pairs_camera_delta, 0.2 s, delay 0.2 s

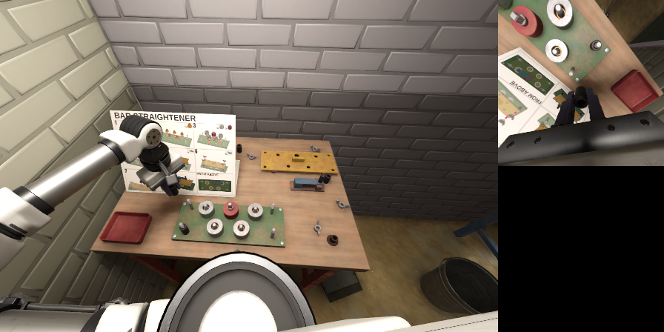R -238 71 583, 0 65 76, -59 61 -53, 22. Base. Camera 629, 0 -65 -76

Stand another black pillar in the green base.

position x=+34 y=+20 z=+16 rotation rx=+0.0 ry=+0.3 rz=-0.2 grip=-22 | base forward=+0 left=+0 turn_left=+0.0
